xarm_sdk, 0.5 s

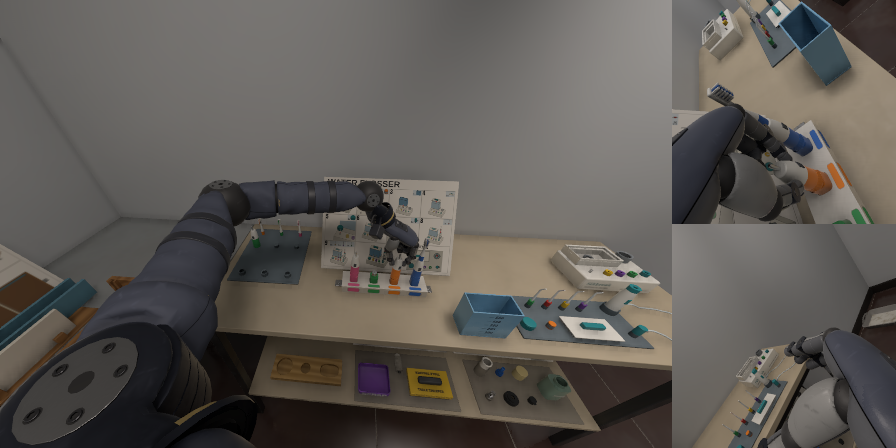R 338 -470 290, 71 67 -21, 69 -72 3, 96, tips 15 -12 123, 21 106 124, 4 106 125, -13 107 122, -28 104 102. L 589 170 110, 0 2 -100, -50 86 2, 8, tips 16 -30 124, 16 -62 125, 7 -45 63, -10 -43 56, -22 -42 51. Base. Head 36 36. Camera 121 51 567, 66 47 -59, 58 -81 0
right.set_servo_cartesian([338.1, -470.4, 290.0, 171.4, -77.6, 52.4])
right.set_gripper_position(850)
right.move_thumb(14.9, -12.0, 123.1)
right.move_index(21.1, 105.6, 124.2)
right.move_middle(3.9, 106.3, 125.3)
right.move_ring(-12.6, 106.7, 121.6)
right.move_little(-28.1, 104.4, 102.2)
left.set_servo_cartesian([589.3, 169.7, 109.7, 179.1, 0.8, -149.9])
left.set_gripper_position(72)
left.move_thumb(16.3, -30.3, 124.2)
left.move_index(16.1, -62.2, 125.1)
left.move_middle(6.6, -44.8, 63.0)
left.move_ring(-10.2, -42.7, 55.8)
left.move_little(-21.9, -41.9, 50.6)
base.move(0.0, 0.0, 0.0)
head.move(35.6, 35.9)

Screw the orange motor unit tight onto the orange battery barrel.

right.set_servo_cartesian([338.4, -470.6, 289.8, 171.4, -77.6, 52.3])
left.set_servo_cartesian([588.2, 170.2, 109.6, 178.7, 0.5, -197.2])
left.set_gripper_position(0)
left.move_thumb(16.2, -52.1, 116.4)
left.move_index(19.3, -40.2, 117.0)
left.move_ring(-10.6, -42.4, 55.6)
left.move_little(-21.4, -41.9, 50.5)
head.move(35.5, 35.9)
